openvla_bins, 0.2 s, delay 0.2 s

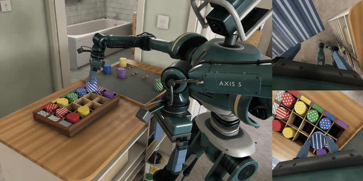R -231 -60 1182, -29 88 39, -25 -46 85, 54. L 80 154 594, -6 89 46, -31 -46 84, 110. Base. Camera 659, 6 -88 -46

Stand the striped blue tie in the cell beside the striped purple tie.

128 129 128 128 128 128 111 128 128 128 128 128 128 255 128 128 128
